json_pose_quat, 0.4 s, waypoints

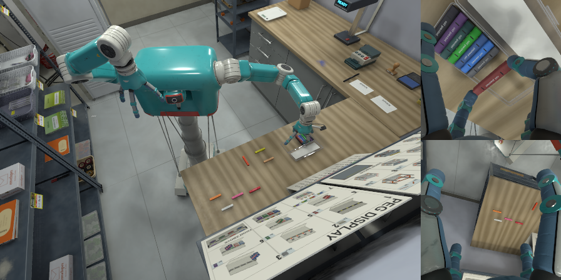R 353 -24 502, 0 0 -100, 0 100 0, 126, tips 0 -73 123, 72 0 123, 0 72 123, -72 0 123. L 198 650 47, 6 3 -100, 88 48 7, 56, tips 0 35 123, 81 0 119, 0 -35 123, -88 0 116. Base. Camera 873 299 1027, -55 -11 -83, -7 99 -8
{"right": {"position": [0.353, -0.024, 0.502], "rotation": [0.001, 0.000, -1.000, -0.001], "gripper": 0.126, "thumb": [0.000, -0.073, 0.123], "index": [0.072, 0.000, 0.123], "middle": [0.000, 0.072, 0.123], "ring": [-0.072, 0.000, 0.123]}, "left": {"position": [0.198, 0.650, 0.047], "rotation": [0.021, 0.510, 0.859, 0.028], "gripper": 0.056, "thumb": [0.000, 0.035, 0.123], "index": [0.081, 0.000, 0.119], "middle": [0.000, -0.035, 0.123], "ring": [-0.088, 0.000, 0.116]}, "base": [0.000, 0.000, 0.000]}

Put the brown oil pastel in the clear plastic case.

{"right": {"position": [0.352, -0.024, 0.502], "rotation": [0.000, 0.000, -1.000, 0.000]}, "left": {"position": [0.197, 0.652, 0.037], "rotation": [0.020, 0.512, 0.858, 0.028], "gripper": 0.041, "thumb": [0.000, 0.030, 0.122], "index": [0.081, 0.000, 0.120], "middle": [0.000, -0.026, 0.121], "ring": [-0.088, 0.000, 0.115]}, "base": [0.000, 0.000, -0.001]}
